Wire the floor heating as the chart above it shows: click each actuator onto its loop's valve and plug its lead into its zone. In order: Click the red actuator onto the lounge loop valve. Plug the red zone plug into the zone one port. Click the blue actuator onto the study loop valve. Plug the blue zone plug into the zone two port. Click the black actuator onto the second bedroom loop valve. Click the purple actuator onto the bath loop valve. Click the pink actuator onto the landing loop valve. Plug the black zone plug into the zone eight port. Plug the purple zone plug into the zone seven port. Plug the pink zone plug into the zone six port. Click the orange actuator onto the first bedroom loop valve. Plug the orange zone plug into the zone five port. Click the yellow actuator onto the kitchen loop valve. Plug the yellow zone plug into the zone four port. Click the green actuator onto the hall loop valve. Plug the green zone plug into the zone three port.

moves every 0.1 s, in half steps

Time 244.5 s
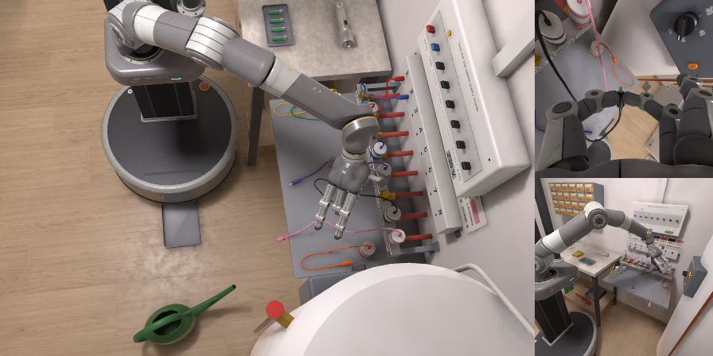C571 R578845340500585447436459435005t500480659i530595676m500508663r470594677e490758412

R473556511525560493500e521562465
R476562511524560491500e506568449
R475566507523558487500e496562447
R476572509520558484500e489558447
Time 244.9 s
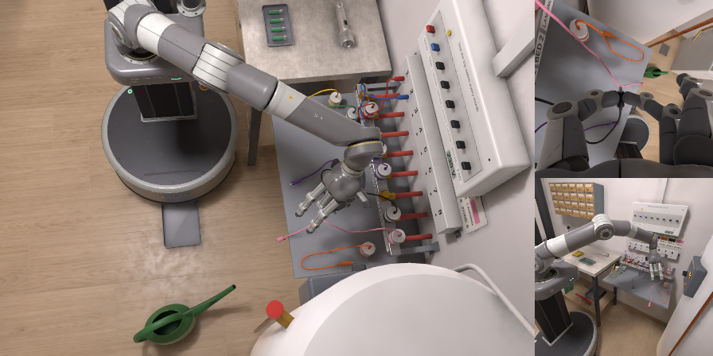C571 R572859343487593466410475465005t500480659i530595676m500508663r470594677e492771403

R479576509516556485500e482558448
R485574507512548486500e481554454
R489572506509540488500e482548464
R494566505507532489500e490538475
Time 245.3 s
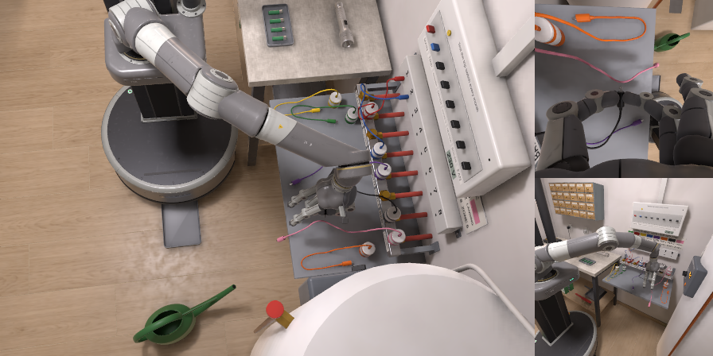C571 R569875345488597480401487500005t500480659i530595676m500508663r470594677e488783393

R497562502504524492500e499530486
R500558503501518494500
R501554502501516494500
R502544499502510496500
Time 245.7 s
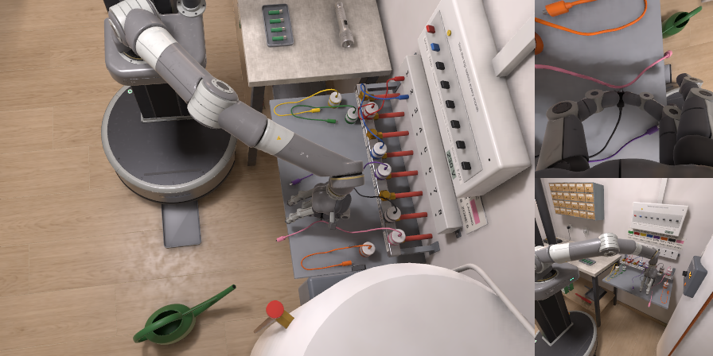C571 R569889345490598484402492516005t500480659i530595676m500508663r470594677e488789391

R499536496500506497500t500519486i500499500m500470476
R499530496t500517489i500497501m500474481r500498501
R500524497t500513491i500495502m500479485r500495502
R500514497t500511493i500497501m500483489r500496501
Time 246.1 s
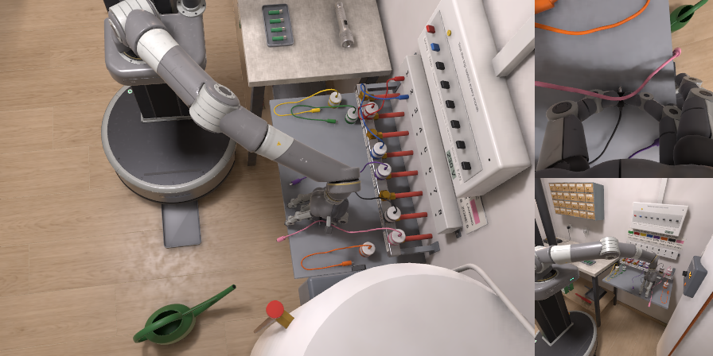C571 R569895345490598484402493519005t500480659i530592677m500508663r470594677e489793390

Rt500512492i500501500m500482487r500498501
Rt500514491m500478484r500499500
Rt500516490i500503499m500475482
Rt500517489m500473479r500499500
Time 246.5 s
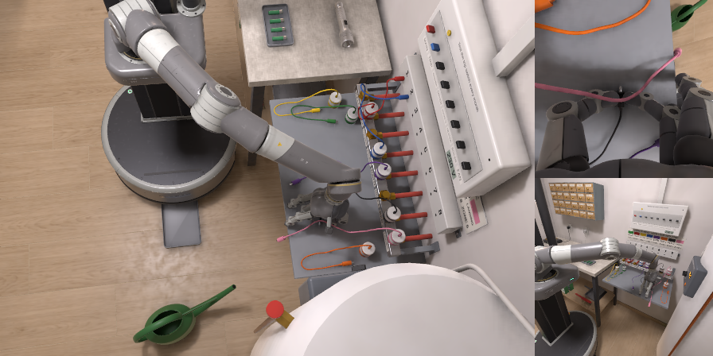C571 R569896344489598485402492519005t500480659i530593677m500508663r470595676e490794390

Rt500514491m500477484
Rt500505497m500492495r500500501
Rt500499500i500499500m500501500
Rt500497500m500502500r500499500
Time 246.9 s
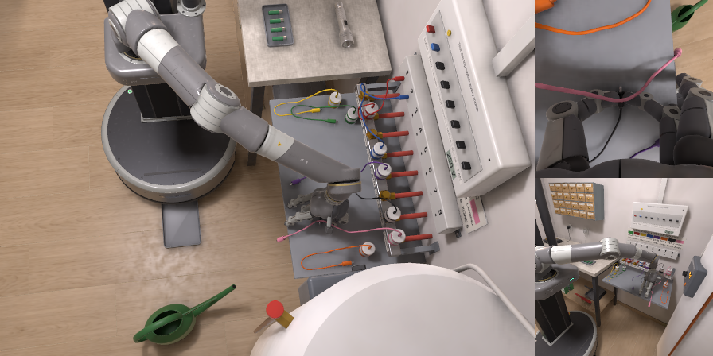C571 R569895344490598485402493519004t500481658i530593677m500508662r470595676e490794390

Rt500495501m500505501r500500499
Rt500494500m500505500r500499500
Rt500490500i500516492m500515499r500511495
Rt500489501i500521489m500516498r500524486
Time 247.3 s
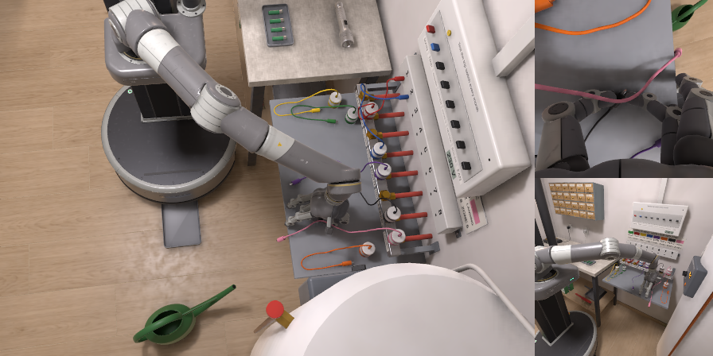C571 R569896344490598485402493519014t500476658i530593677m500513663r470596675e490794390

Rt500494500
Rt500499500i500516489m500506499r500518487
R500498500i500513490m500502499
Rt500502500
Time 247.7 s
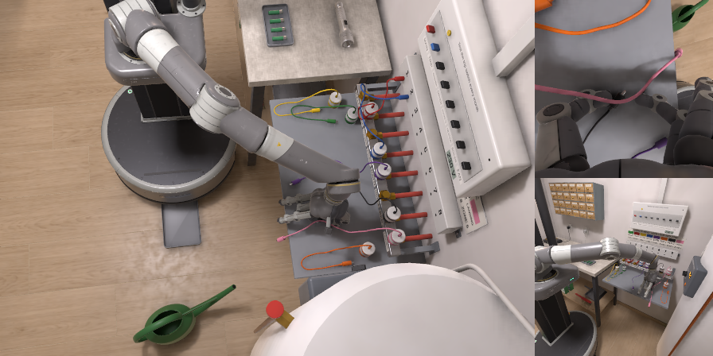C571 R569896344490598484402493519035t500469658i530619662m500527661r470623658e489794390

hold
Ri500502498
hold
Ri500501499
R500498500
R500486500498500501500
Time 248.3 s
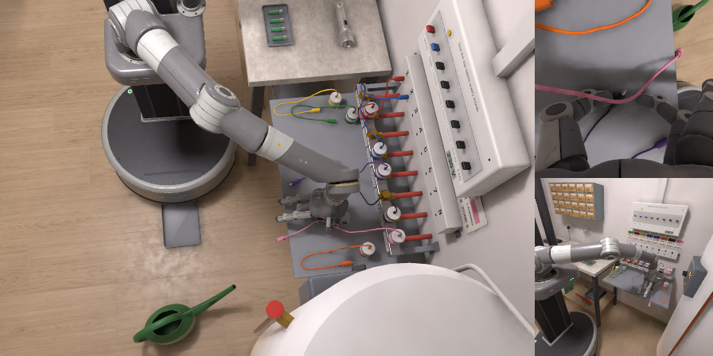C571 R569896344490598484402493519034t500471658i530624657m500527660r470624657e489794390

R501474502496500501500
R501478504487500503500
R501492507478498507500
R503500508469498509500
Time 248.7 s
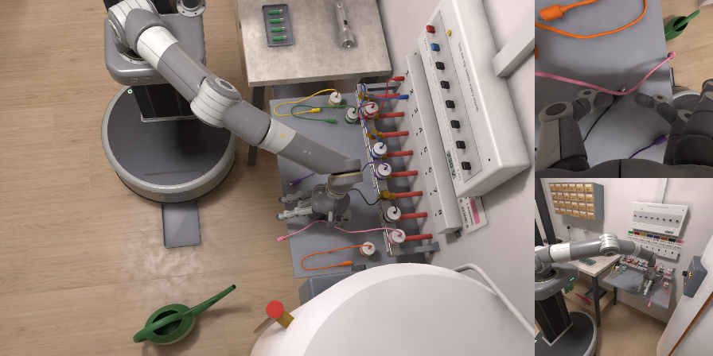C571 R569892345489597477402493519034t500471658i530624657m500527660r470624657e491789393

R505502509465498510500
R505500509465496510500
R505502509465496510500
R503502508463496511500
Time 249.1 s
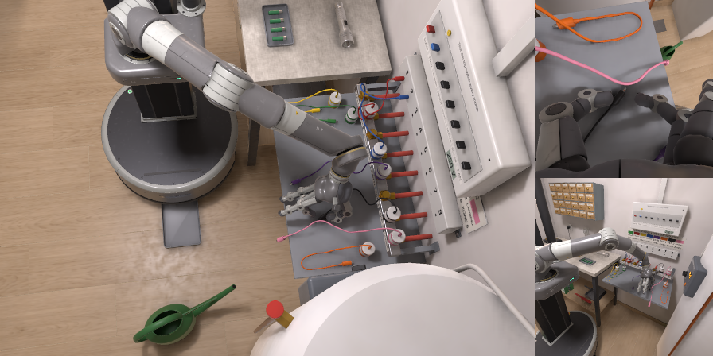C571 R570892346483587453402490519034t500471658i530624657m500527660r470624657e499785402

R503502508465496510500
R502502506473496508500
R501502504481498505500
hold
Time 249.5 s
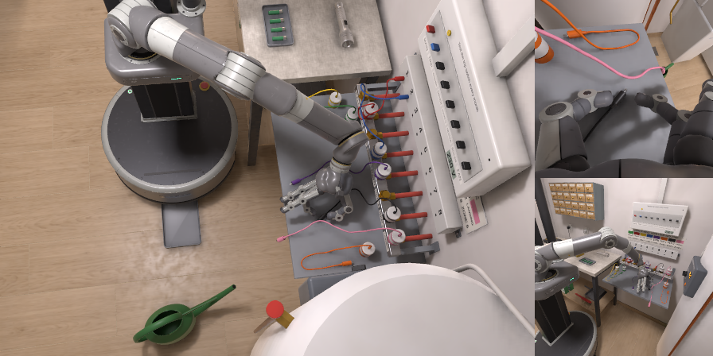C571 R570893347479571433402488519034t500471658i530624657m500527660r470624657e506786409

hold
hold
hold
R503506495498498501500
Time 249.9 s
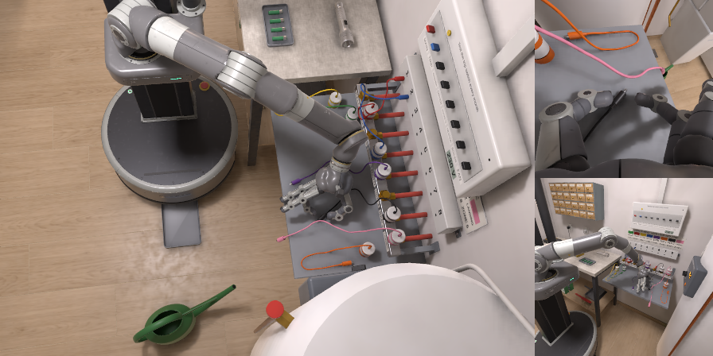C571 R570893347479570432402488518034t500471658i530624657m500527660r470625657e506787410

R507514489
R505518491500498500500
R502520496
R500518497
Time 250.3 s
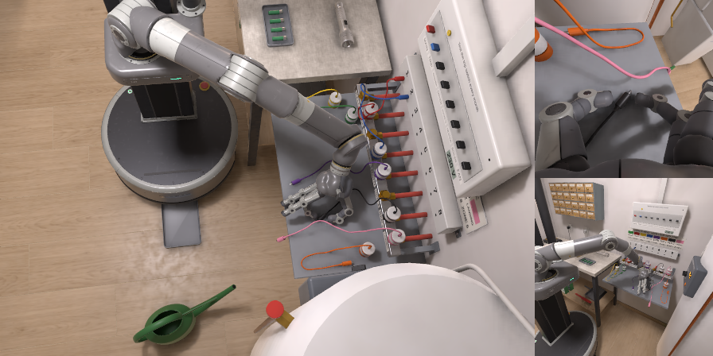C571 R571897345479570432402488517034t500471658i530624657m500527660r470624657e507790409

R500516500
R498512501
Rr500502498
Rt500498501
hold
Rt500502501m500496500r500499500
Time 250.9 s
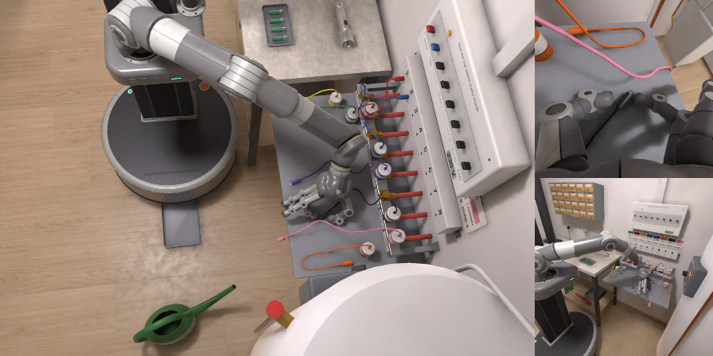C571 R572897345480570432402489517032t500472657i530624657m500527660r470625657e507791409

Rt500503501m500495500
Rm500495500
Rt500503501m500495500r500501499
Rt500503501m500495500
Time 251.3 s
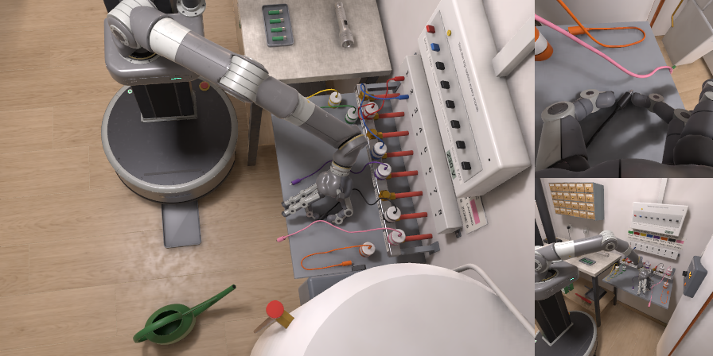C571 R572897345479570432402488517023t500475657i530624657m500521660r470623658e507791409

Rm500495500
Rt500503501m500495500
Rt500503501m500495500
Rt500503501m500495500
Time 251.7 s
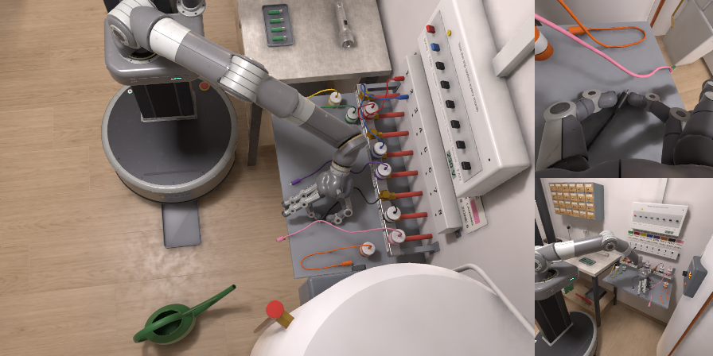C571 R572897345479570432402488517015t500478657i530624657m500516660r470623658e508791409

Rt500504501m500495500
Rt500499500m500499499
Rt500506497i500497503m500489493r500499500
Rt500512492i500493506m500479485r500496503
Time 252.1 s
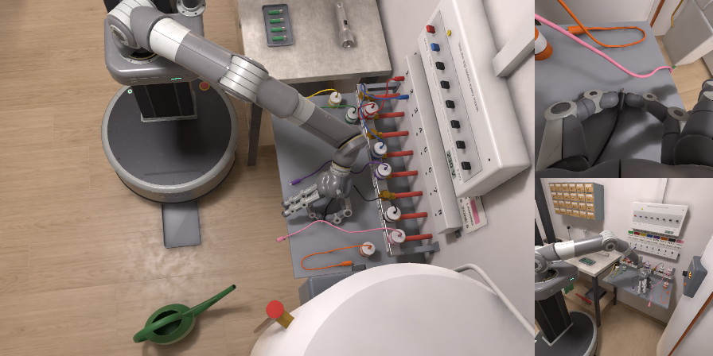C571 R572897345479570432402488517008t500480656i530623658m500511658r470623659e508791409

Rt500518489m500473480r500492506
Rt500517490i500492506m500474482r500490508
Rt500519490i500492506m500472481r500490508
Ri500492506r500490508
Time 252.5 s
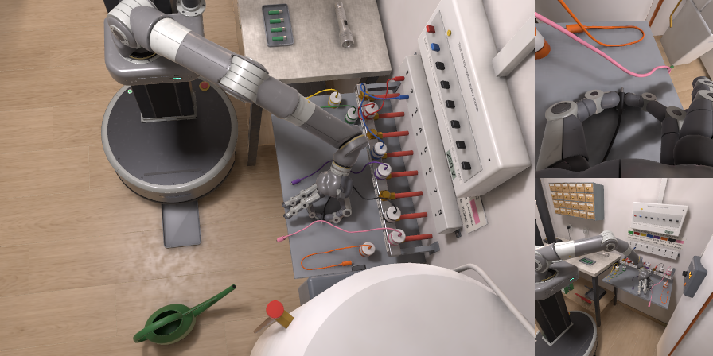C571 R571897345478570432403486517007t500481657i530613666m500511659r470618662e508792409

Rt500520489i500492505m500471480r500490508
Ri500492505m500471479
Ri500492505r500490507
R500510497i500492504m500470478
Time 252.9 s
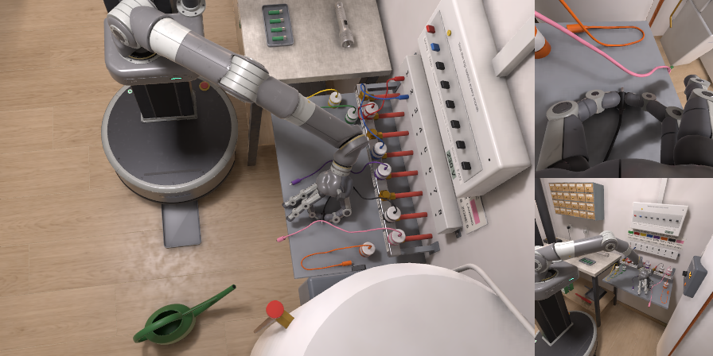C571 R571897345478570432403486517006t500482657i530604672m500511660r470618663e508792410

R499500498
R497488500499498496500i500496502r500492506
R495472504499492496500i500495502m500470477r500492506
R492464506499488496500t500519487r500492505
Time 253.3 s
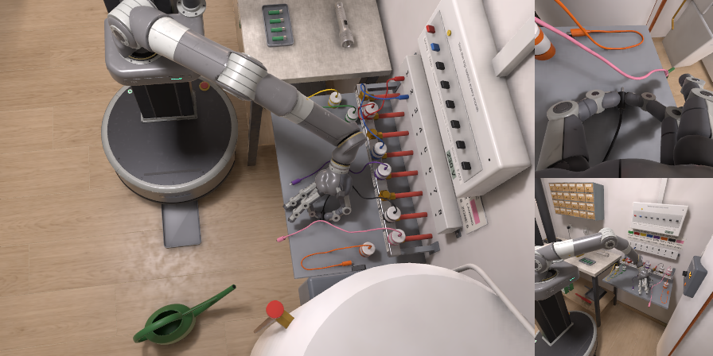C571 R571893346481570431402487513006t500482658i530597676m500511661r470610669e506787409

R492464506499488496500t500516490i500496502m500474481
R492472506499490498500t500513492i500493503m500479485r500494504
R495484504500494500500t500509494m500484489r500492504
Rt500508495i500497501m500485491r500495503
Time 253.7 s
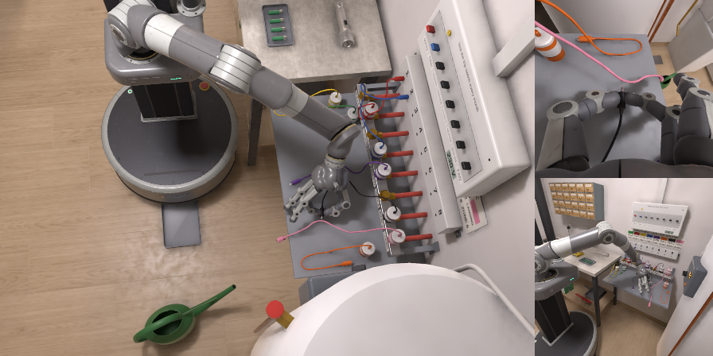C571 R570888347487570430401488507006t500482658i530591678m500511661r470603673e502779409

R500500500i500502499r500500499
Rr500499500
hold
R502500499i500503499r500496502
R503510495500504500500
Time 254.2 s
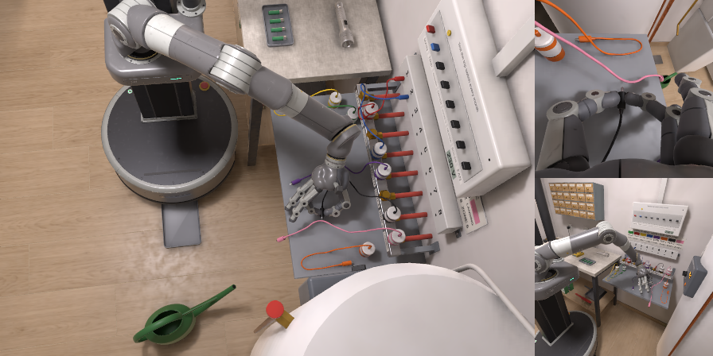C571 R570888347487570430401488507006t500482658i530593677m500511661r470599675e502779409

R507522492500510500500
R508530494500514500500
R508532494500512500500
R503530495
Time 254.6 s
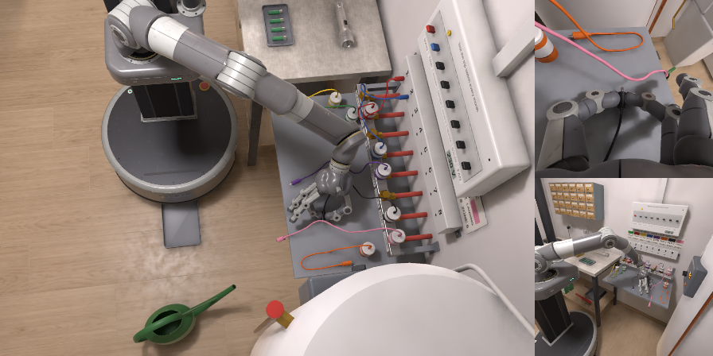C571 R571894345480570432402488516006t500482658i530594677m500511661r470598675e506788409

R502526499500502500500t500510494m500484489r500498501
R498524501t500512493m500481487
Rt500514492m500478485
R496518501498502491500t500515491m500475482
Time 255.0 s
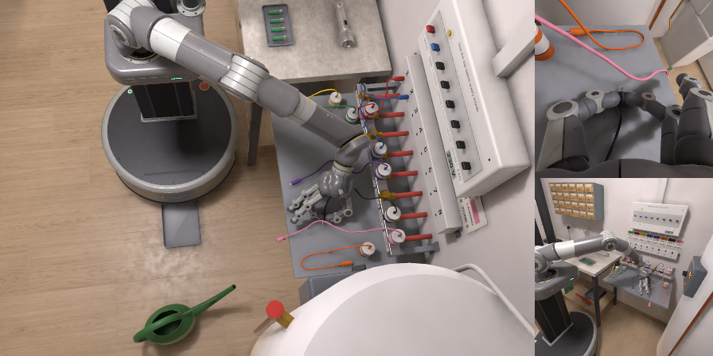C571 R572895345477570432403484516006t500482658i530594677m500511661r470601674e508792410

Rt500517489m500473479
Rt500519488m500470477
Rt500515491m500476483r500497501
R497516502t500505497m500491495r500499501
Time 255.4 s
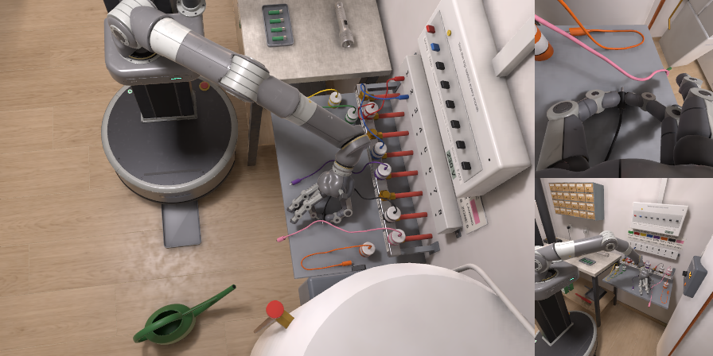C571 R572895345477570432403484517006t500482658i530594677m500511661r470601674e508792410

Rt500499500m500501500r500501500
Rt500498500m500502500r500500501
Rt500496500m500504500r500499500
Rt500495500m500505500r500499500
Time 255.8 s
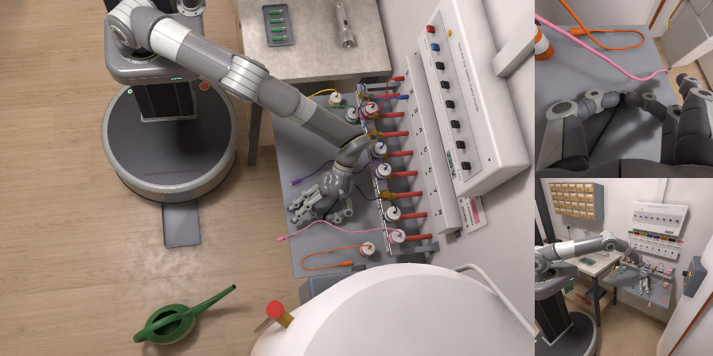C571 R572895345477570432403484516009t500480658i530594677m500513661r470602674e508792410

Rt500489500i500515492m500514500r500510494
Ri500517491m500513500r500514491
Rt500494500i500517490r500515490
Rt500498500i500516489m500504499r500512491
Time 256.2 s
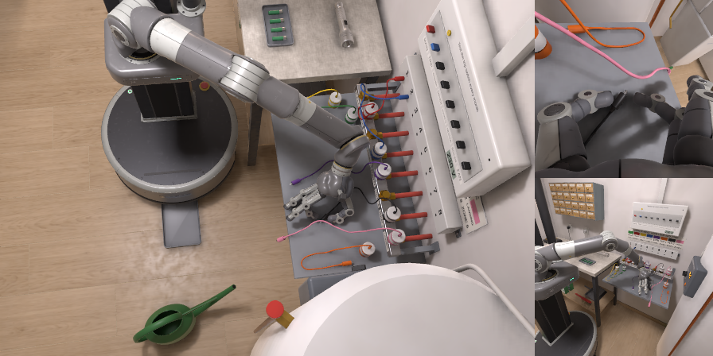C571 R572897345478570432403485517031t500471657i530610668m500526661r470615665e508792410

Rt500499501i500513490r500513489
Ri500509492r500512489
Ri500504496r500505495
Ri500505496r500499501
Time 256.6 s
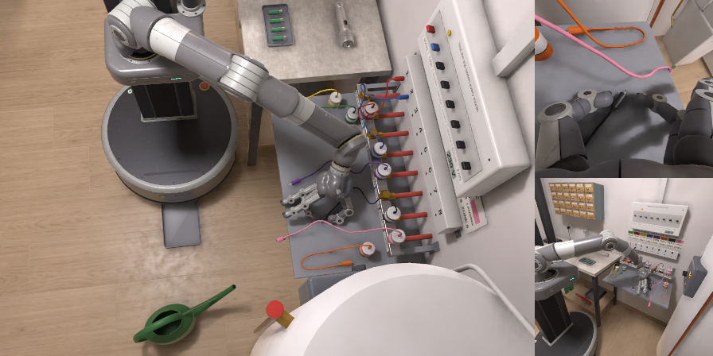C571 R572897345479570432402488517033t500471657i530620661m500527660r470628654e508791410

Ri500505496
Ri500505496
Ri500501499r500499501
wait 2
R500504503t500499501
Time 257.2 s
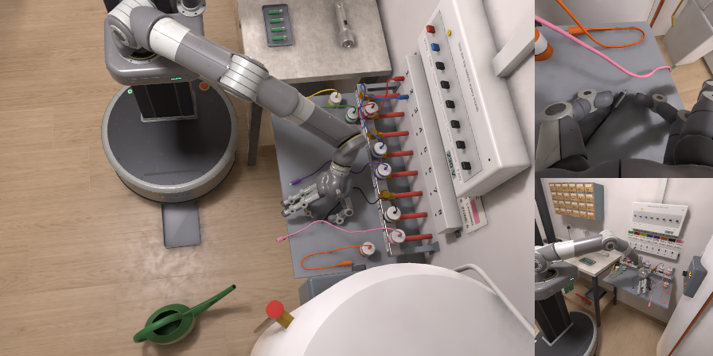C571 R572897345480570432402489517033t500471657i530624657m500527660r470625657e507791410

R499504506t500499502
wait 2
Rt500498501
hold
R500504503
R505504506
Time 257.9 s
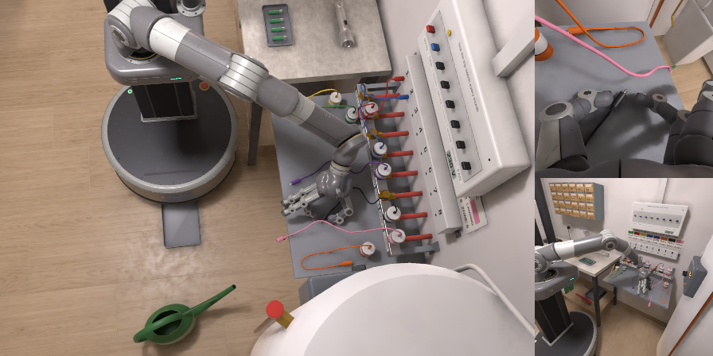C571 R572897345480570432402489518033t500471658i530624657m500527660r470625657e508790410

R509506508
R508508507
R504512505
Rt500498501
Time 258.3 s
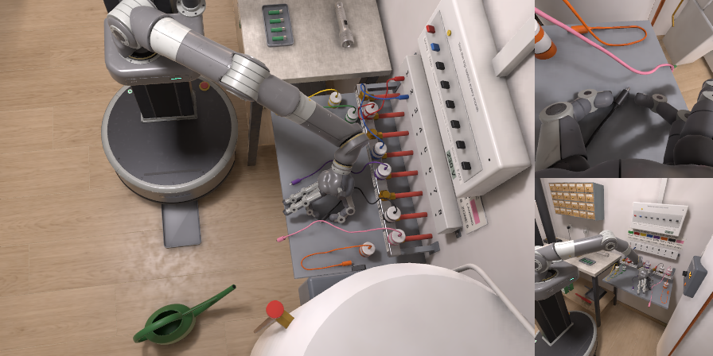C571 R573897346480570431402489518032t500471658i530624657m500527660r470625657e508792410

R501512504r500502498
hold
Rt500497502
Rt500502501m500496500r500499501
Rt500503501m500495500
Rt500504501
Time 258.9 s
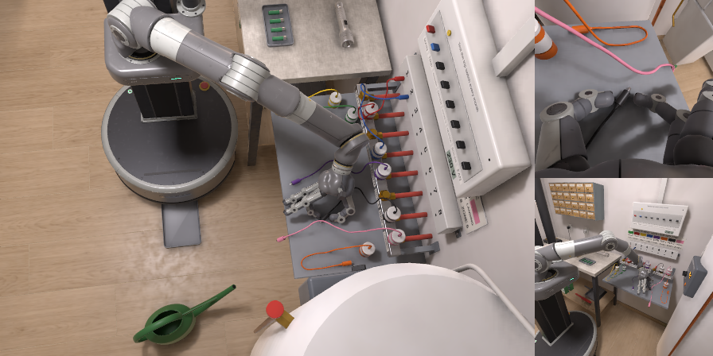C571 R573897346480570431402489518028t500473657i530624657m500524660r470626656e508792411

Rm500495500
Rt500503500m500495500
Rm500495500
Rt500503500m500495500
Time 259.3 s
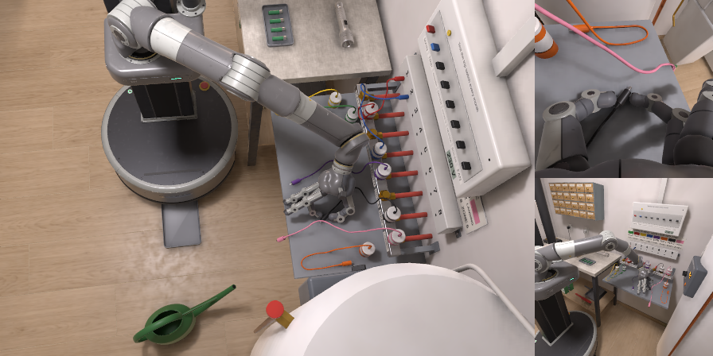C571 R574897346480570432402489517019t500476657i530624657m500519660r470625656e509792411

Rt500503501m500495500
Rt500503501m500495500
Rt500504501m500495500
Rt500502499i500499501m500495497r500499501
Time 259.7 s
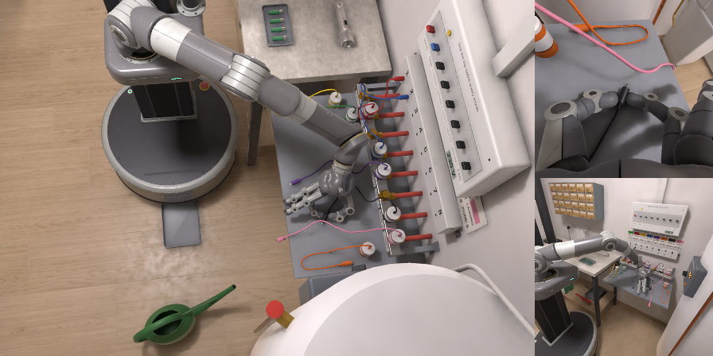C571 R574897346480570432402489517011t500479657i530624657m500514660r470625656e509792411

Rt500509495i500496503m500485490r500496504
Rt500515491i500493506m500476482r500492507
R497508502t500516491i500493506m500475482r500491508
Rt500518490i500492506m500472481
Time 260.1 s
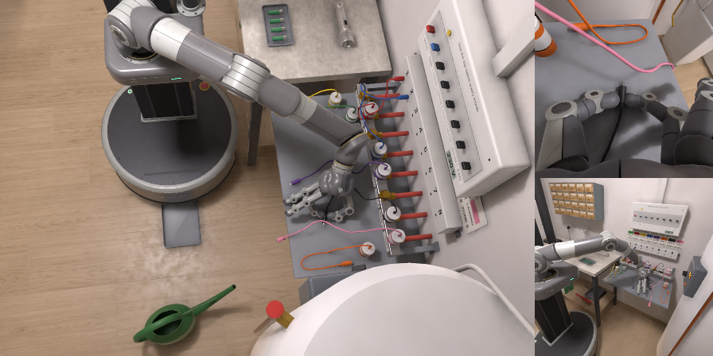C571 R573897347479570432402488517007t500481656i530619662m500511658r470624658e509792411

Rt500519490i500492506r500490508
Ri500492506m500471480r500490508
Rt500519489i500492505m500471479r500489509
Ri500493504r500488509
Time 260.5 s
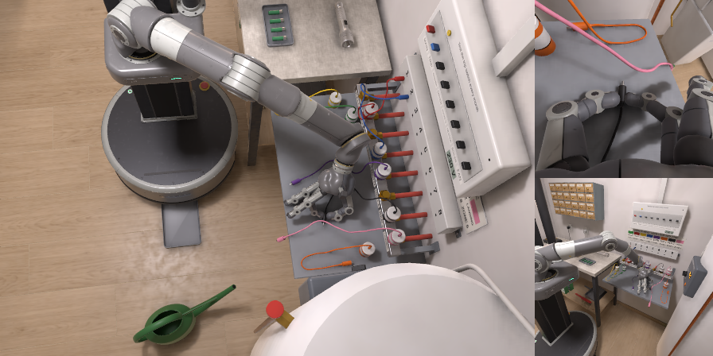C571 R573897347478570432402486517006t500482657i530609669m500511660r470619662e509793411

hold
R499508498i500495503r500490508
R499498498i500494503r500492506
R496486498499498496500r500491507
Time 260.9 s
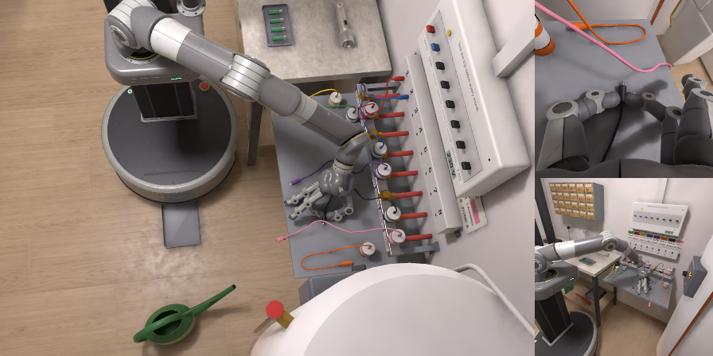C571 R573896347478570432402486517006t500482657i530601674m500511660r470615665e509792411

R492472499499492496500m500470477r500491507
R490464500499488496500i500496501
R490462500498486497500t500516490i500495502m500474481r500496502e473450488
R490470500499488498500t500513493i500492503m500479486r500496503
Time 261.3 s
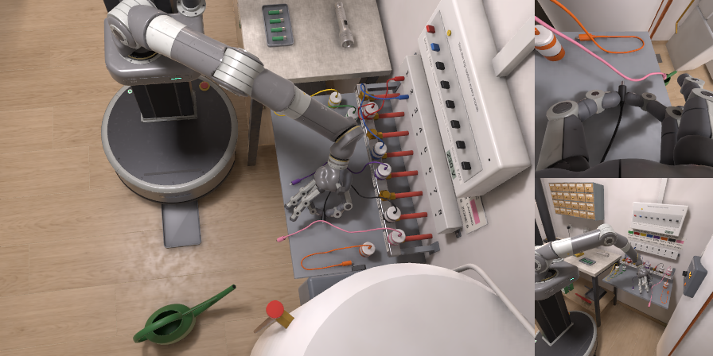C571 R571889347486570430401488509006t500482657i530595676m500511660r470607671e504782409

R493484501500494500500t500509495i500492503m500484490r500495503
Rt500508495i500497502m500486491r500495503
Ri500501500r500498501
hold
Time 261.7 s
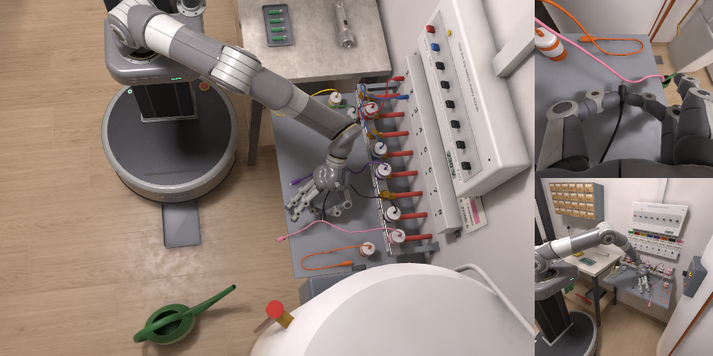C571 R570888347487570430401488507006t500482657i530591678m500511660r470602673e502779408

R499498498500498500500i500503499
R500482500501488504500r500499500
R501460502499476508500
R504436502499462511500t500509495i500501499m500484490r500498501
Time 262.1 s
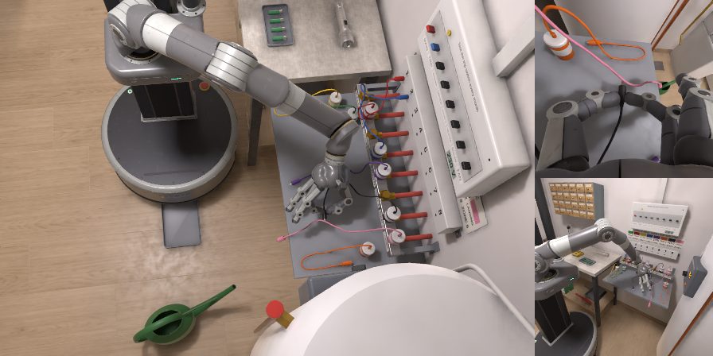C571 R571882347493569428402483494006t500482657i530594677m500511660r470601674e500775408

R506420501498450517500t500511494m500481488r500497501
R508414494495444519500t500513492m500478485
R511414491493442521500t500515491m500476483r500497501
R513418487492440519500t500517489m500473480r500496501
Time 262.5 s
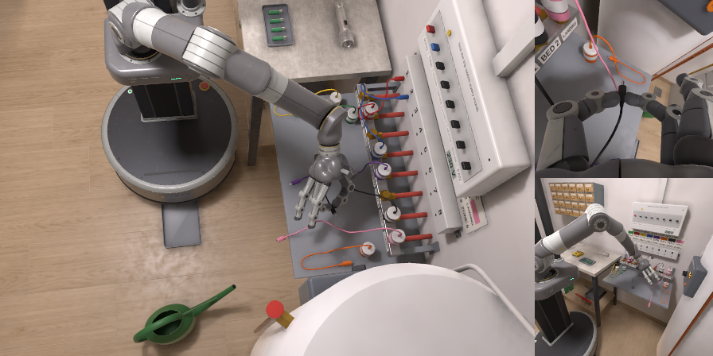C571 R574863346515567427417468454006t500482657i530594676m500511660r470598675e487759408

R516420482490440516500t500519488m500471477
R520424477487442516500r500498501e434460488
R524428476484442515500t500520488m500469477e438470486
R532434472481442512500t500520487
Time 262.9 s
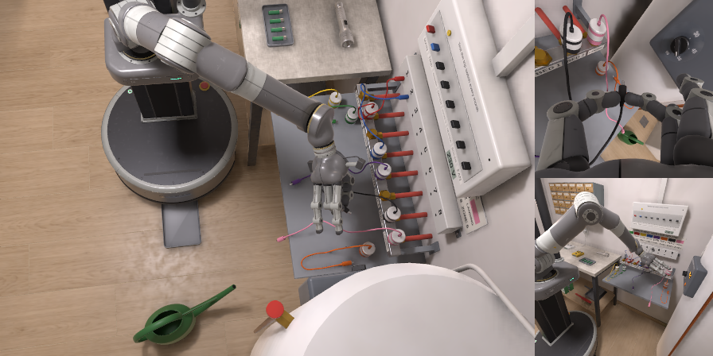C571 R579846341539562432450452428006t500482658i530594676m500511661r470595676e473750406

R541436471480442510500
R553444471476442509500
R568454470475444507500
R579470471475450504500
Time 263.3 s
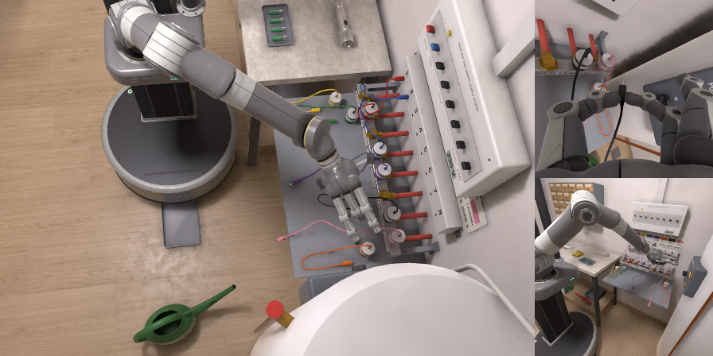C571 R593835335561555443487436424006t500482658i530594676m500511661r470595676e467749402

R586480473477456500500
R583492483482466499500e528554468
R578498489485476497500e534554476
R572504494489482496500e541548488
